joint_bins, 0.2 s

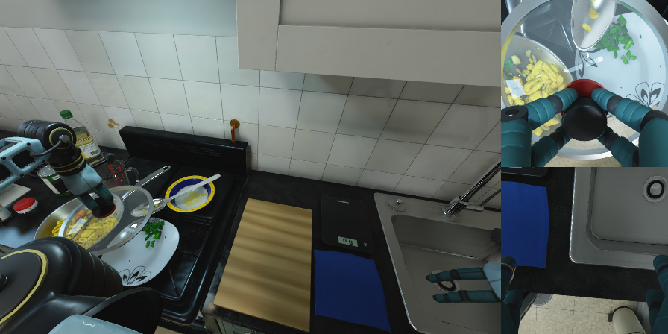R joints 57 58 -56 105 72 -89 106, 499 -258 194, 16 8 -98, 43 -90 0, 112, tips 18 -71 128, 19 71 128, -19 71 129, -19 -71 128. L joints 95 129 -94 109 -92 91 -111, 199 597 215, 0 -1 -100, -1 -100 1, 12, tips 19 14 129, 19 -14 129, -19 -15 129, -19 14 130. Torso joints 866. Base. Head 33 41. Camera 123 48 669, 63 41 -66, 54 -84 0

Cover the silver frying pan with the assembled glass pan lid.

128 128 128 128 128 128 128 255 128 128 128 128 128 128 128 128 128 128 128 128 127 127 130 99 128 127 119 1 128 128 128 128 128 128 128 128 128 128 128 128 128 128 128 128 128 128
